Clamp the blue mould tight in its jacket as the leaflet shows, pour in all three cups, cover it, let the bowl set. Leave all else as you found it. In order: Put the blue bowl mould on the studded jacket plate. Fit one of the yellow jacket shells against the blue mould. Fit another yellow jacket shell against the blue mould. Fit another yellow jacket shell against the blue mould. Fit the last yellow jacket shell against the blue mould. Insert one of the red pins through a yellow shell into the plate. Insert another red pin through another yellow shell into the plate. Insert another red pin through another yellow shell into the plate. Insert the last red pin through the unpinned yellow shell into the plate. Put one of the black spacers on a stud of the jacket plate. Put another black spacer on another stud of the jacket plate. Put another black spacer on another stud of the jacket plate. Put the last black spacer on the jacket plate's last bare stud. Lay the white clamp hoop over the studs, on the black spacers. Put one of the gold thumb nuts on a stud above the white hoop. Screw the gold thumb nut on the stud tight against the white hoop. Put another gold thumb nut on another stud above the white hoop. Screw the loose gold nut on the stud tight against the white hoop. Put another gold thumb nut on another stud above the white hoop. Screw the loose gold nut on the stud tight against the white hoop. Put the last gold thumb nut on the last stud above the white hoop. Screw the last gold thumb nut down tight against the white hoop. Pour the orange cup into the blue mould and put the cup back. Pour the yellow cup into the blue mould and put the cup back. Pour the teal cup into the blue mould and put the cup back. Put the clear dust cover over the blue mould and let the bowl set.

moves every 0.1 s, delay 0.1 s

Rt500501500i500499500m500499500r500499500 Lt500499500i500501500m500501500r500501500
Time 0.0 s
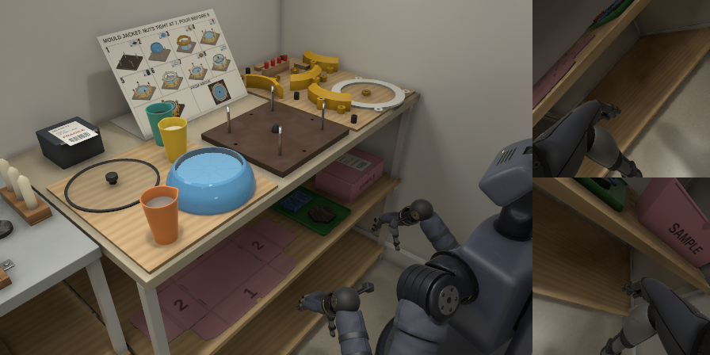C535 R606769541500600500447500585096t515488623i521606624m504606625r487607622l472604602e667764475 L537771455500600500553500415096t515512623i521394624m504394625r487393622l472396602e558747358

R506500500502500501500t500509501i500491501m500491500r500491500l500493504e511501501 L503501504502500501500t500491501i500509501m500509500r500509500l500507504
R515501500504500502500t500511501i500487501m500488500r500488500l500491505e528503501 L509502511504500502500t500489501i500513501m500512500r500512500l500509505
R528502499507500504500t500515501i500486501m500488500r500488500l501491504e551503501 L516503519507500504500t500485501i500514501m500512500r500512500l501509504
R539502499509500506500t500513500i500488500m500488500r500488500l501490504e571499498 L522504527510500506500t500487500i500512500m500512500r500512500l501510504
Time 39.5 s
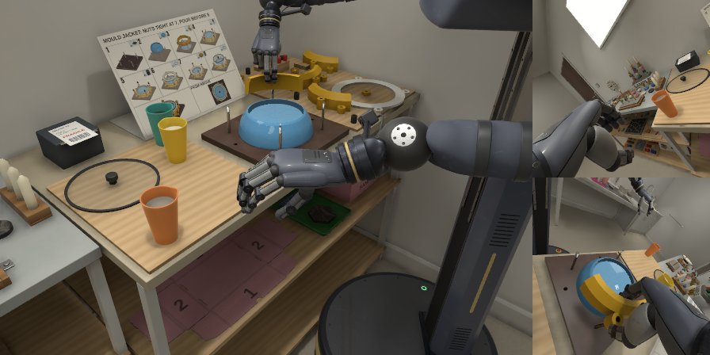C535 R502617549502600500485500401034t515520624i523566625m506572625r490542556l478542551e578556574 L497603379450587501586550498044t515482624i521424625m504423625r488423621l473422609e616560349

hold
hold
R500508500
R500517500t502527492i499487496m499488496r500501500
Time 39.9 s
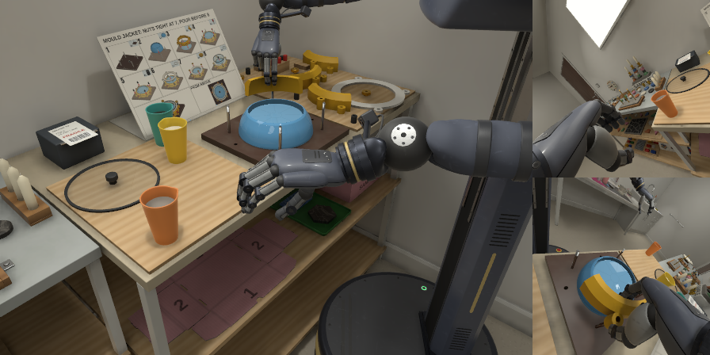C535 R502619549501600500485500401034t515520624i523566625m506572625r490542556l478542551e578557574 L497603379450587501586550498044t515482624i521424625m504423625r488423621l473422609e616560349

R500520499t500509499i500495499m500496499
R500517500t500499500i500501500m500501500r500499500
R500510500t500498500i500502500m500502500r500499500
R501502500t500498500i499504500m500503500
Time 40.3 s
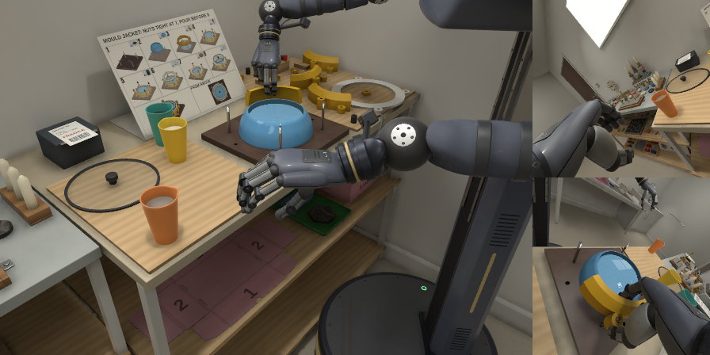C535 R502627549502600500485500401038t515517625i524567625m506573625r490542556l478542551e577560571 L497603379450587501587550498044t515482624i521424625m504423625r488423621l473422609e616560349

Rt500497500i500504500m500504500
Rt500492500i500514500m500511500r500500503l500500503
Rt500494500i500514500m500512500r500499504l500499503
Rt500497500i500513499m500510500r500499507l501497504
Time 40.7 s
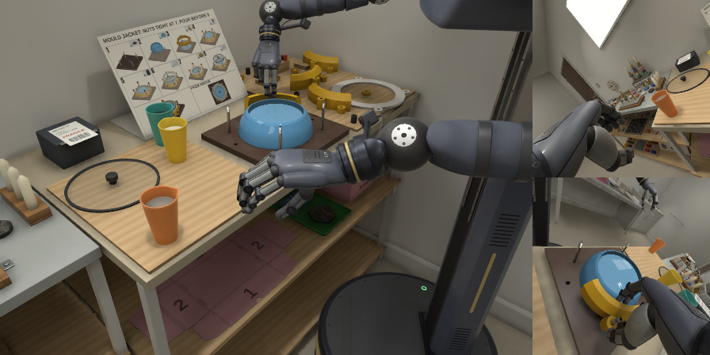C535 R502627549502600500485500401053t515512625i524578626m506582625r490542558l478541553e577560571 L497603379450587501586550498044t515482624i521424625m504423625r488423621l473422609e616560349

Ri500503500m500501500l501498505
Rt500501500i500498500m500496500r500499504l500500503
Ri500496500m500495500r500500502l500500503
Rr500500502
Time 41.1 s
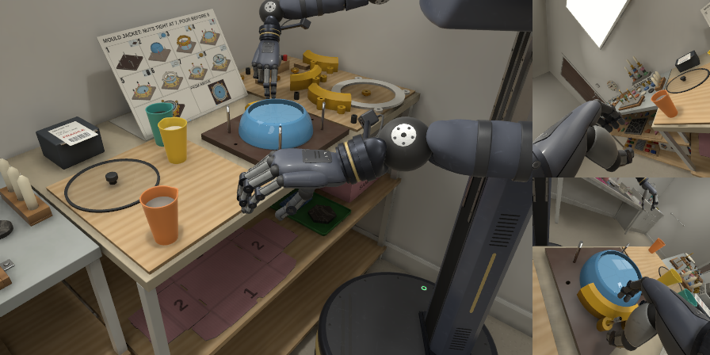C535 R502627549502600500485500401060t515511625i524585625m506586625r490540564l479539557e577560571 L497603379450587501586550498044t515482624i521424625m504423625r488423621l473422609e616560349

hold
Rl500500501
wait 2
R498490499e499494505
R493480499t500504500i500496500m500496500
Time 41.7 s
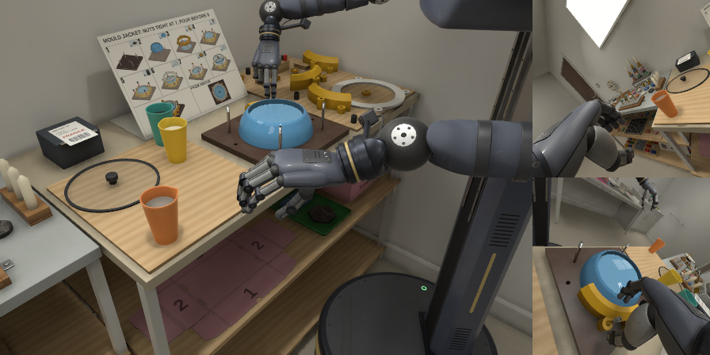C535 R502626549502600500485500401057t515511625i524582625m506583625r490540566l478539559e577560571 L497603379450587501586550498044t515482624i521424625m504423625r488423621l473422609e616560349

R477482496500505500500i500495500m500495500
R461492492500511501500t500505500i500495500m500495500
R452498490500513501500t500504500i500495500m500495500
R453501491500512501500t500504500i500495500m500495500
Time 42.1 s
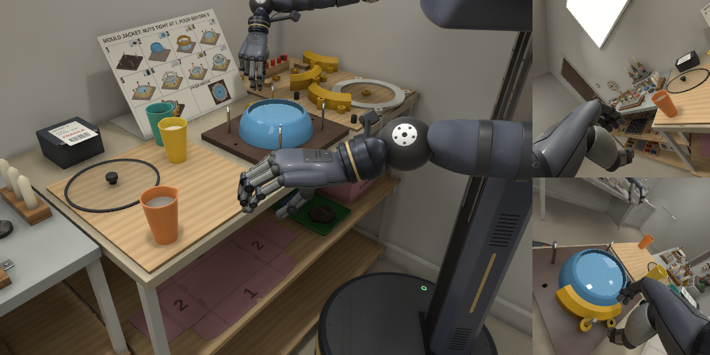C535 R493620548501600500477500403048t515515625i524578625m506578625r490540566l478539559e571559570 L497603379450586501586550498044t515482624i521424625m504423625r488423621l473422609e616560349

R465508493501509501500t500504500i500495500m500495500
R480516496501505501500t500504500i500496500m500495500
R492522499500503501500t500504500i500496500m500495500
R498525500t500504500i500496500m500495500
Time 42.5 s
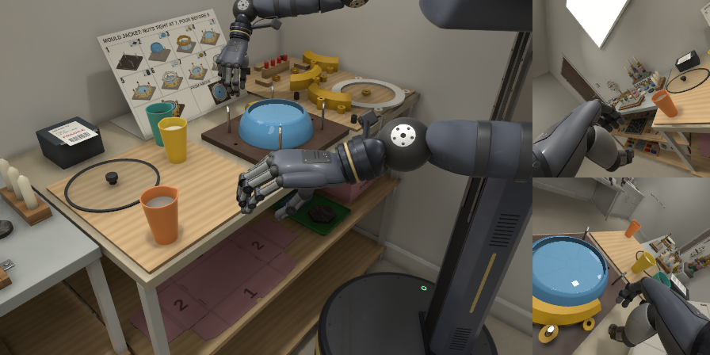C535 R477625544500600500464500407036t515520625i523571625m506571625r490540566l478539559e559560562 L497603379450587501587550498044t515482624i521424625m504423625r488423621l473422609e616560349

R501526500t500505500i500496500m500495500
R501524499t500505500i500496500m500495500
R501519498t500505500i500496500m500495500
R503512497t500505500i500496500m500495500
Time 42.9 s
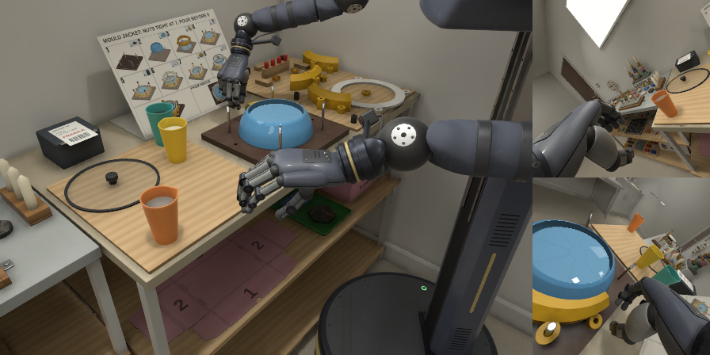C535 R477636544500600500463500407025t515526625i523566625m506565625r490540566l478539559e556563557 L497603379450587501587550498044t515482624i521424625m504423625r488423621l473422609e616560349

R505505496t500505500i500496500m500495500
R506501496t500505500i500496500m500495500
R503497498t500505500i500496500m500495500
R499494501t500505500i500495500m500495500
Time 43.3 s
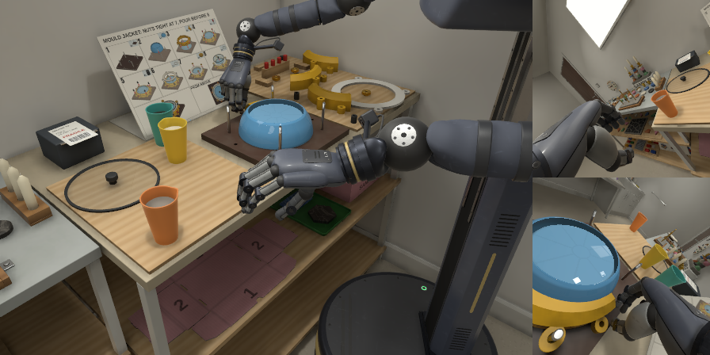C535 R479638543500600500463500407014t515531625i524562625m506559625r490540566l478539559e557564556 L497603379450587501586550498044t515482624i521424625m504423625r488423621l473422609e616560349

R497486502t500505500i500495500m500495500
R499477501t500505500i500495500m500495500
R502472500t499505500i500495500m500495500
R506471501t499497500i500504500m500507500
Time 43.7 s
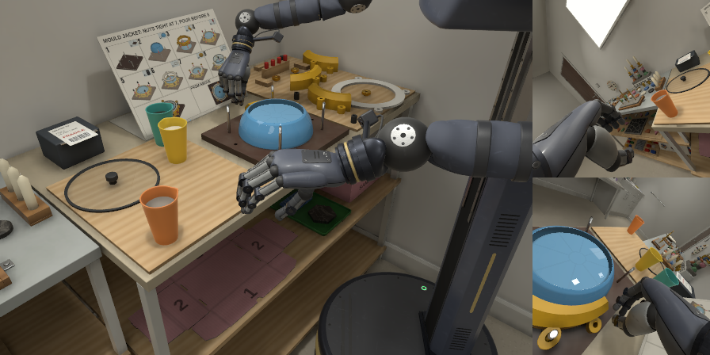C535 R478631543500600500463500407002t516537625i524556625m506553626r490540566l478539559e559563559 L497603379450587501587550498044t515482624i521424625m504423625r488423621l473422609e616560349

R518476506t500487500i500514500m500517500
R531483512t500481500i500519500m500522500e532492525
R541489516
R544492518
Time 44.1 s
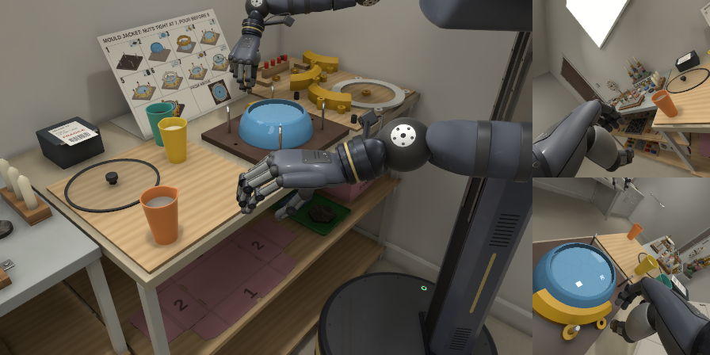C535 R487621547499600500463500407031t515524625i524570626m506570626r490540566l478539559e568560567 L497603379450587501587550498044t515482624i521424625m504423625r488423621l473422609e616560349

R537495514
R526496510i500501500
R513498505
hold
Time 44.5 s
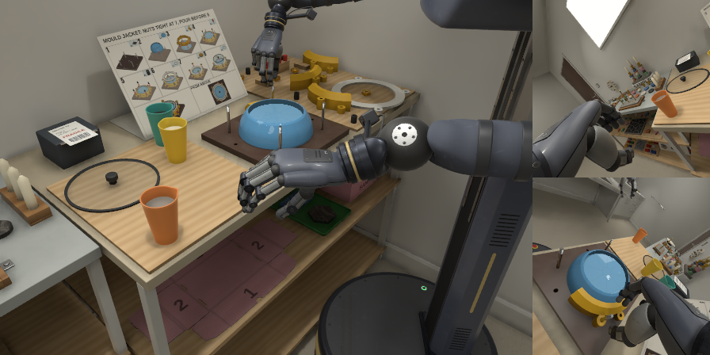C535 R502619552499600500463500407040t515519625i524574625m506575626r490540566l478539559e584556575 L497603379450586501586550498044t515482624i521424625m504423625r488423621l473422609e616560349

hold
hold
hold
hold
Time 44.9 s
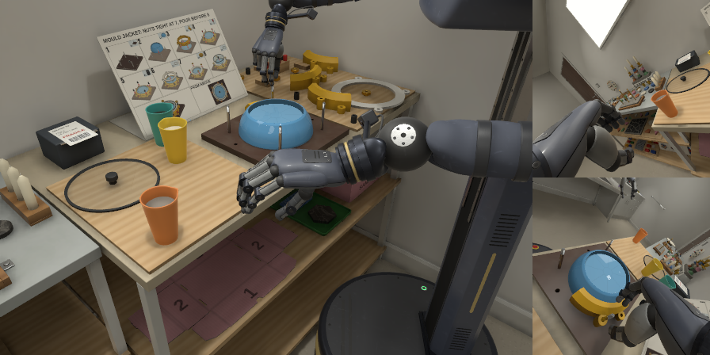C535 R502619552500600500463500407040t515519625i524574626m506575626r490540566l478539559e585556576 L497603379450587501586550498044t515482624i521424625m504423625r488423621l473422609e616560349

hold
R500493500
R500487500
R500490500
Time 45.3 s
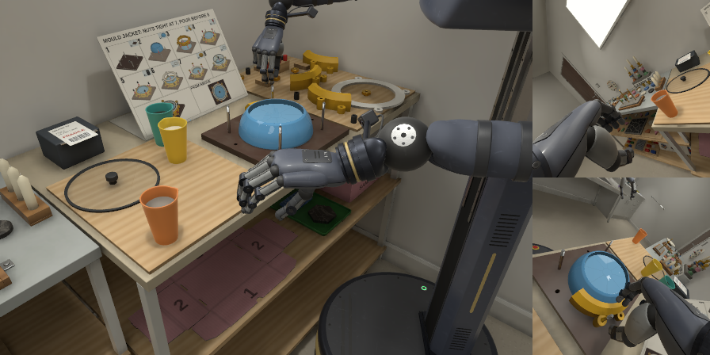C535 R502617552500600500463500407040t515519625i524574626m506575626r490540566l478539559e585555576 L497603379450587501587550498044t515482624i521424625m504423625r488423621l473422609e616560349

hold
hold
hold
Re500503498
Re501511493
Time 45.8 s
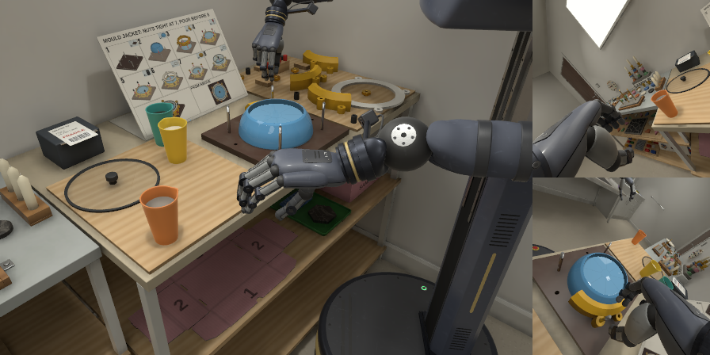C535 R502615552500600500463500407040t515519625i524574626m506575626r490540566l478539559e585554577 L497603379450587501586550498044t515482624i521424625m504423625r488423621l473422609e616560349

Re501517488
Re501518485
Re500516485
hold
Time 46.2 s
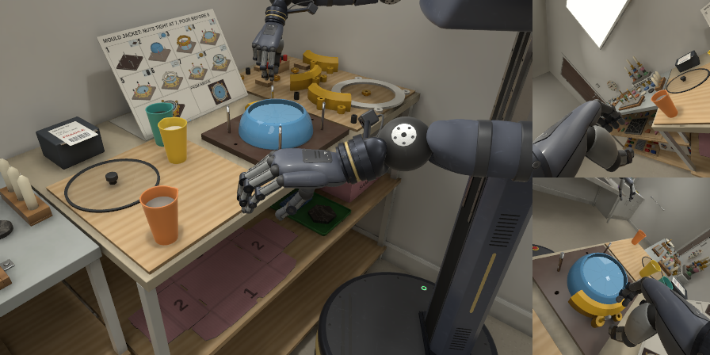C535 R502615552500600500463500407040t515519625i524574626m506575626r490540566l478539559e586560572 L497603379450587501586550498044t515482624i521424625m504423625r488423621l473422609e616560349

hold
hold
R510502504500502500500t500493500i500507500m500506500
R521505507500505500500t500488500i500512500m500512500
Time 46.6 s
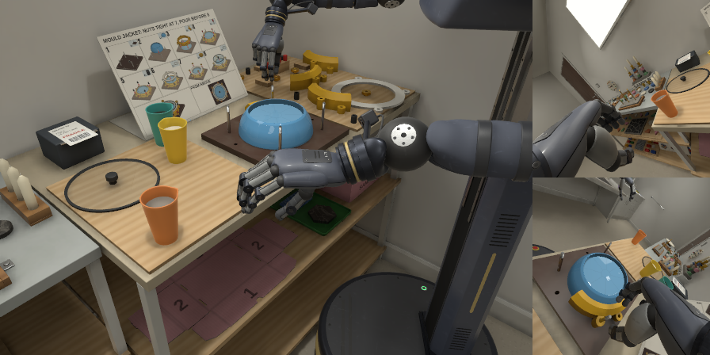C535 R502615552500600500463500407040t515519625i524574626m506575626r490540566l478539559e586562570 L497603379450587501586550498044t515482624i521424625m504423625r488423621l473422609e616560349

R534508511500508500500
R543511513500510500500e548494504
R546512514500512500500
R546512514500512500500
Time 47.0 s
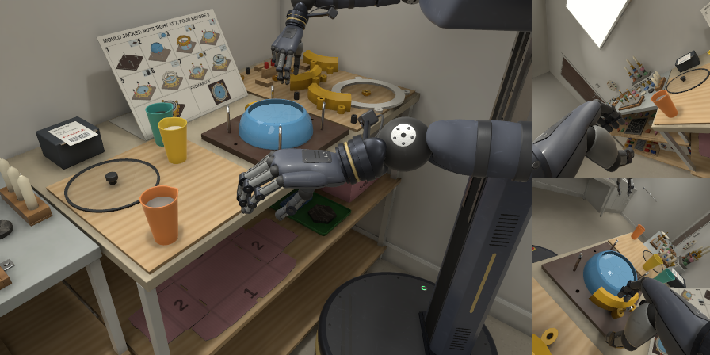C535 R518619557500600500451500413063t515508625i524586626m506586626r490540566l478539559e601560573 L497603379450587501586550498044t515482624i521424625m504423625r488423621l473422609e616560349

R546512514500511499500
R544512514500511499500
R535510511500509499500
R525507508501506499500
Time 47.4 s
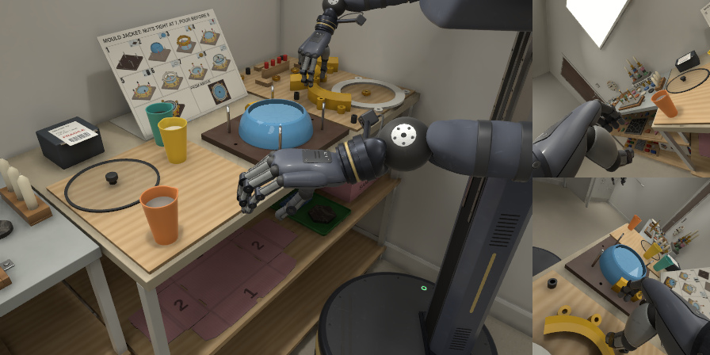C535 R537624563500600500437500423064t515507625i524586626m506586626r490540566l478539559e622555571 L497603379450587501586550498044t515482624i521424625m504423625r488423621l473422609e616560349

R513504504
R503502501500501500500
hold
hold
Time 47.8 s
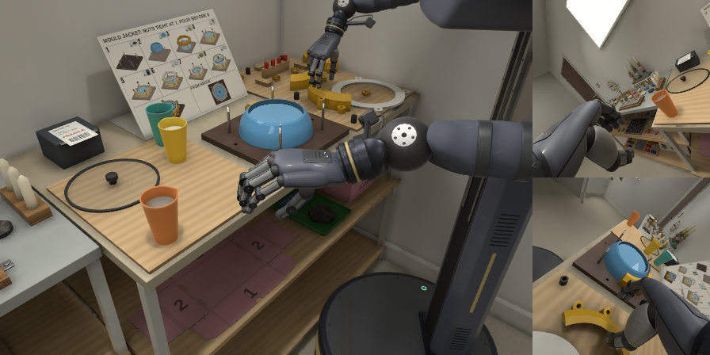C535 R542626565500600500433500425064t515507625i524586626m506586626r490540566l478539559e628554569 L497603379450587501586550498044t515482624i521424625m504423625r488423621l473422609e616560349

hold
hold
hold
R501509499
R501518499
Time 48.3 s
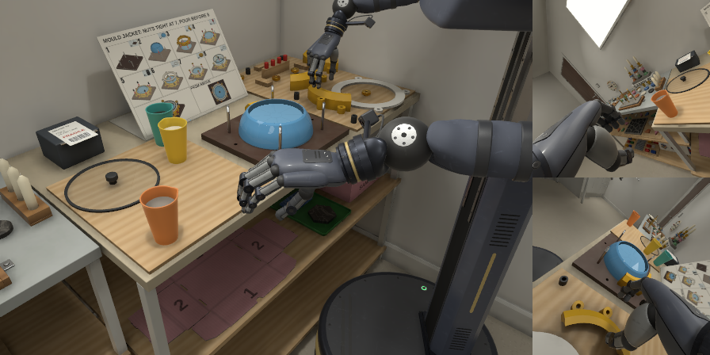C535 R542626565500600500433500425064t515507625i524586626m506586626r490540566l478539559e628554569 L497603379450586501586550498044t515482624i521424625m504423625r488423621l473422609e616560349

R500524499
R500525499t500503500i500496500m500496500
R500521499t500504500m500495500
R500516500i500495500m500495500
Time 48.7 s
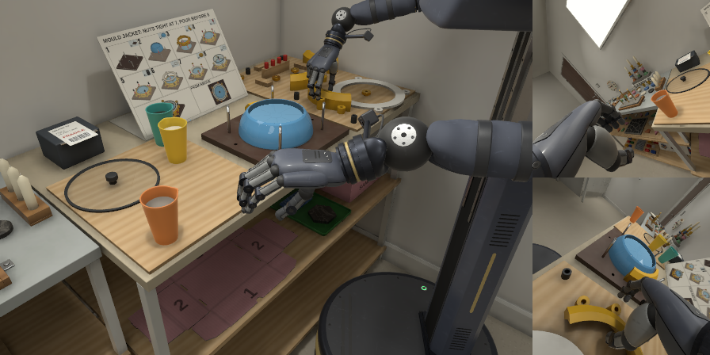C535 R542636564501600500433500425061t515508625i524584626m506585626r490540566l478539559e626558566 L497603379450587501586550498044t515482624i521424625m504423625r488423621l473422609e616560349

R500508500t500503500i500495500m500495500
R500502500t500503500i500495500m500495500
Rt500504500i500495500m500494500
Ri500495500m500494500
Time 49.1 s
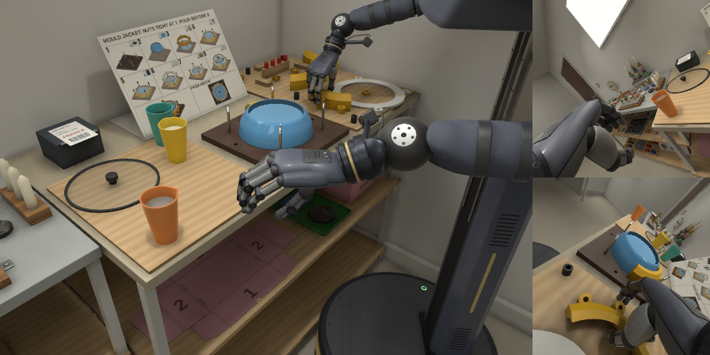C535 R542640564500600500433500425051t515512625i524578626m506578626r490540566l478539559e625560565 L497603379450587501586550498044t515482624i521424625m504423625r488423621l473422609e616560349

Rt500504500i500495500m500494500
Rt500505500i500495500m500494500
Ri500494500m500494500
Rt500505500i500494500m500494500
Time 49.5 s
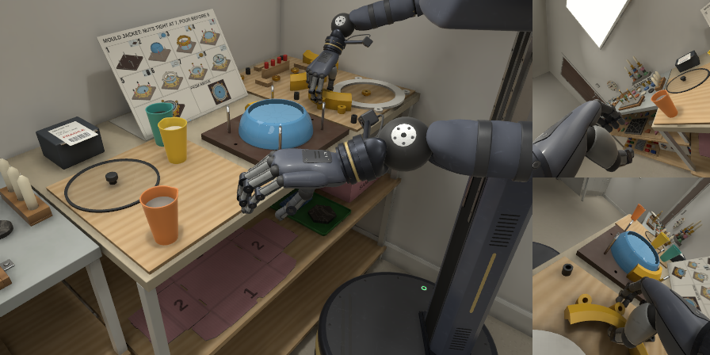C535 R542639564500600500433500425039t515517625i524572626m506571626r490540566l478539559e625560565 L497603379450587501586550498044t515482624i521424625m504423625r488423621l473422609e616560349

Rt500501500i500494500m500499500
Rt501514497i499494498m500494497r500500499l501500499
Rt502527493i498489497m499488495r500500497l501500497
Rt503532490i498486495m499486494
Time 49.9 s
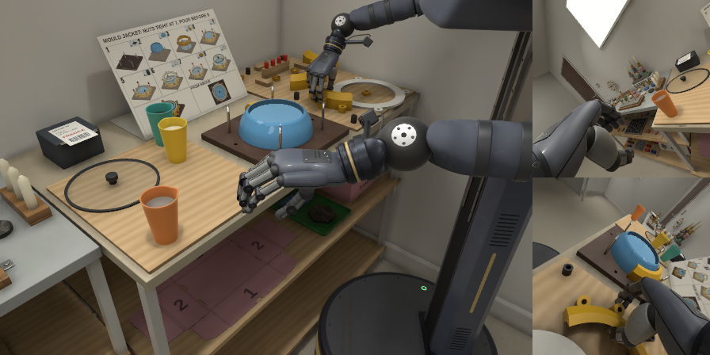C535 R542639564500600500433500425033t515520624i524569626m506568625r490540565l479539559e625560565 L497603379450587501586550498044t515482624i521424625m504423625r488423621l473422609e616560349

Rt502522494i499488496m500488495r500500497l501500497
Ri499487496m500487495r500500497l501500498
Rl500500498
Rr500500497l500500498
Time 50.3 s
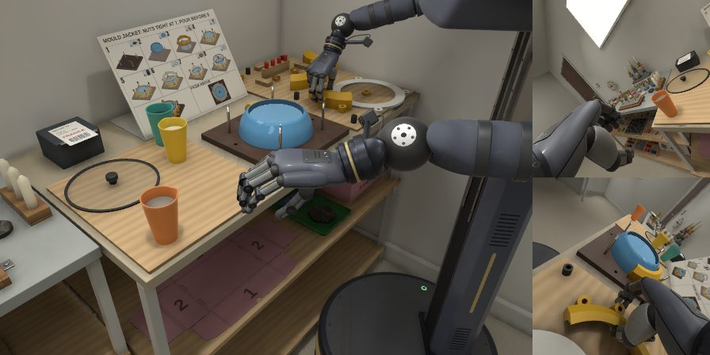C535 R542639564500600500433500425031t515523623i524569625m506569625r490540562l479539556e625560565 L497603379450587501586550498044t515482624i521424625m504423625r488423621l473422609e616560349

R500498500t502522494i498486496l500500498
R500489500t502523494m500486494r500501497l500501498
R499478499t502524494l500501498
R497468497t502525493i497485496m499485494r499501498
